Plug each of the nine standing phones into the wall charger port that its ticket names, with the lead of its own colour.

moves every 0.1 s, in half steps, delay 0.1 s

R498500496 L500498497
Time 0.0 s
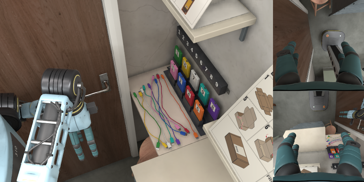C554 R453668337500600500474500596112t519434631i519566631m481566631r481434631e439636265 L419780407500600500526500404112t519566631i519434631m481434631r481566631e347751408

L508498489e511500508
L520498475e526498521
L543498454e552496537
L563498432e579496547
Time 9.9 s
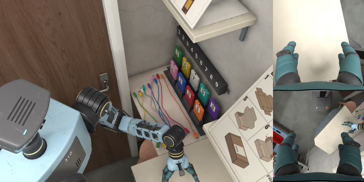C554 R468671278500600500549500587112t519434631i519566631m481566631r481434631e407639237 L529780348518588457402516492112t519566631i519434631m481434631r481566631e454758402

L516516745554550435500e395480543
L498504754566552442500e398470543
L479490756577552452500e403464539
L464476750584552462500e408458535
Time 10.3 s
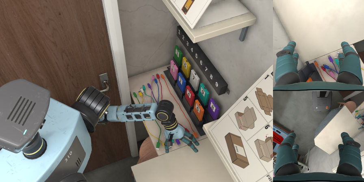C554 R468671278500600500549500587112t519434631i519566631m481566631r481434631e408639237 L532782383536589472413543523112t519566631i519434631m481434631r481566631e441755407

L452460736587548471500e415456533
L444448716587546481500e423454528
L440438691584542489500e431456524
L441436665577538496500e440458519
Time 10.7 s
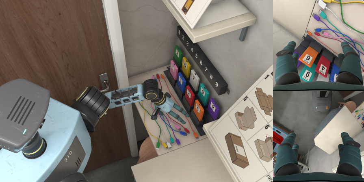C554 R468671278500600500549500587112t519434631i519566631m481566631r481434631e408639237 L525776422548588502432536564112t519566631i519434631m481434631r481566631e427748413

L447438636568532502500e451462514
L456444606556526504500e460468511
L465454576544520504500e471476506
L475468549529512504500
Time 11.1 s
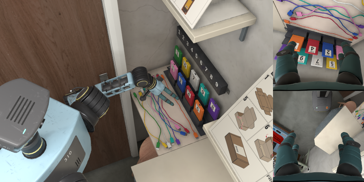C554 R468671278500600500549500587112t519434631i519566631m481566631r481434631e408639237 L517766444551583524446509584112t519566631i519434631m481434631r481566631e418742416

L487482525516506502500
hold
hold
hold
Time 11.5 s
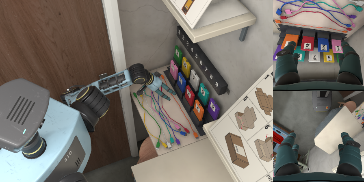C554 R468671278500600500549500587112t519434631i519566631m481566631r481434631e408639237 L515763449551581530449500586112t519566631i519434631m481434631r481566631e415740417

hold
hold
hold
L497498498
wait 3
L490498486494496508500t500489500i500511500m500511500r500489500
L482500470486490517500t500488500i500512500m500512500r500488500
L480516446478480531500t500489500i500511500m500511500r500489500
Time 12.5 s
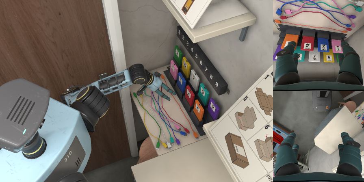C554 R468671278500600500549500587112t519434631i519566631m481566631r481434631e408639237 L515763448550581530449500586111t519563631i519436631m481436631r481564631e415740417

L480534424474474540500t500489500i500511500m500511500r500489500
L486556406470466545500t500489498i500511500m500511500r500489500
L488572393469462547500t500489494i500511496m500511496r500489496
L493582387470458542500t500486485i500511489m500511489r500489489e575530505
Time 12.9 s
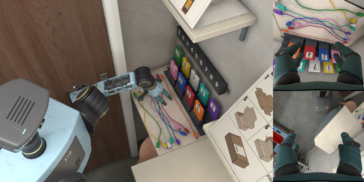C554 R468671278500600500549500587112t519434631i519566631m481566631r481434631e408639237 L512768438530592523438501579080t519547631i519451632m481451632r481549632e422741420

L494586385473454535500t500485483i500515483m500515483r500485483e562516510
L493590387475452524500t500488486i500514484m500514484r500486484e542514503
L492594388475450514500t500491491i500511488m500511488r500489488e521524481
L490598394474450501500t500491496i500509492m500509492r500491492
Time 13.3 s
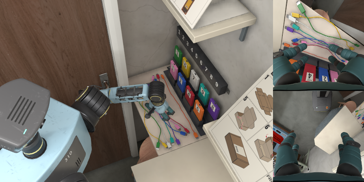C554 R468671278500600500549500587112t519434631i519566631m481566631r481434631e408639237 L510782420507599513421497561045t519529614i519468617m481468617r481532617e433744421

L490598404476452493500t500494498i500508495m500508495r500492495
L490590424482460487500i500508497m500508497r500492497
L491578447489470485500t500497499i500502499m500502499r500497499
L494562471t500498499i500502499m500502499r500498499
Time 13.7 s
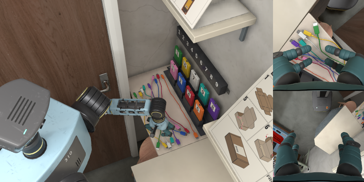C554 R468671278500600500549500587112t519434631i519566631m481566631r481434631e408639237 L509800403506600502407505536026t519521609i519479609m481479609r481521609e429750411

L495546487t500495498i500506497m500506497r500494497
L496528495498498496500t500499500i500503499m500503499r500497499
Lt500497498i500506497m500506497r500494497
L497504500t500502501i500499502m500499502r500501502
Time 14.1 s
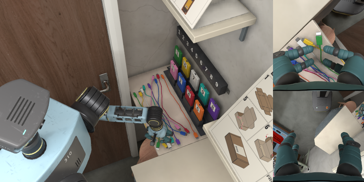C554 R468671278500600500549500587112t519434631i519566631m481566631r481434631e408639237 L509807400510600500405509531019t519517608i519482607m481482607r481517607e427751409

Li500498502m500498502r500502502
L497500500
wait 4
L499498502
hold
hold
L499510502501500498500
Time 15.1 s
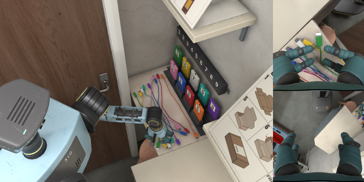C554 R468671278500600500549500587112t519434631i519566631m481566631r481434631e408639237 L509807401510599500405510531022t519519609i519481609m481481609r481519609e427751409

L498520503
L496530502
L497532500
L496526499499506504500
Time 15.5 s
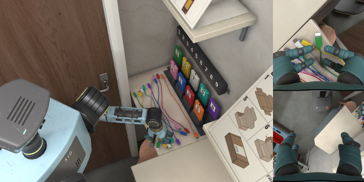C554 R468671278500600500549500587112t519434631i519566631m481566631r481434631e408639237 L509811401511599500405510531022t519519609i519481609m481481609r481519609e427751408

L496516499497514510500
L493508500497518518500
L496508499496520519500
L496510499498514516500
